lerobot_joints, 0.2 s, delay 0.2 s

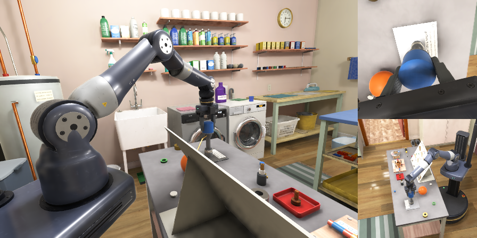R joints 17 62 47 0 71 111, 647 -184 965, 0 0 -100, 79 -61 0, 58. Torso joints 578. Base. Camera -183 -409 1216, 88 41 -23, 41 -91 -7
{"j1.pos": 17.4, "j2.pos": 62.5, "j3.pos": 46.9, "j4.pos": -0.3, "j5.pos": 70.8, "j6.pos": 110.5, "grip.pos": 53, "t1.pos": 578.1, "forward.pos": 0.0, "left.pos": 0.0, "turn_left.pos": 0.0}

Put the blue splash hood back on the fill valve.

{"j1.pos": 17.4, "j2.pos": 62.9, "j3.pos": 47.3, "j4.pos": -0.1, "j5.pos": 70.1, "j6.pos": 110.4, "grip.pos": 44, "t1.pos": 576.9, "forward.pos": 0.0, "left.pos": 0.0, "turn_left.pos": 0.0}
